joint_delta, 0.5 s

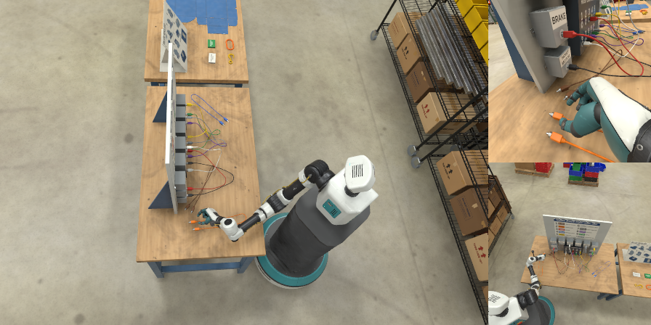R joints 23 8 68 -47 -77 138, 542 -446 64, 59 -34 -73, -48 -88 2, 16, tips 15 25 124, 15 69 126, 6 44 74, -10 40 66, -22 39 60. Torso joints 359. Base. Camera 913 30 1968, -37 -28 -88, -76 64 12

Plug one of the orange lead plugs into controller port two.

R514495433488518565501t500500500i500500500m500500500r500500500l500500500 B500500500
